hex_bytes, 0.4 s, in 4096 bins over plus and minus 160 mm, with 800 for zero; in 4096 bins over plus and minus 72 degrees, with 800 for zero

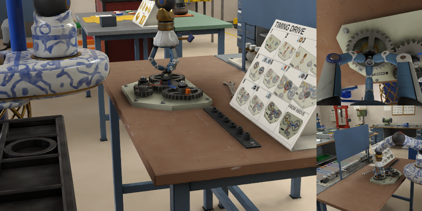R 21 389 1795, 0 100 1, -45 0 -89, 21, tips 0 -19 131, 16 9 132, -15 9 132. Base. Camera 452, -1 28 96, 100 3 0

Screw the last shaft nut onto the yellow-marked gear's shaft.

7FC8047F47FD8072ADD288007F47FE80D8088027F080D803800800800
